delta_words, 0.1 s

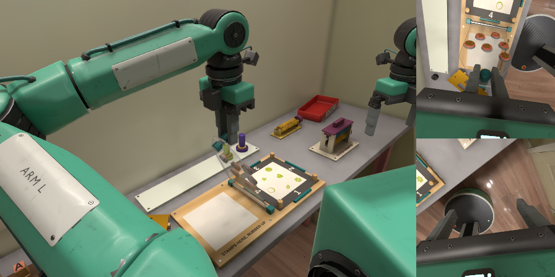R 426 341 584, 0 100 0, 97 0 24, 110. L 20 286 492, 1 100 1, 62 0 -78, 20. Camera 518, -4 51 86, 100 7 0

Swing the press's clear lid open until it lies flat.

R right 0 tipaway 0 L left 39 down 26 near 32 tipaway 0 close 2
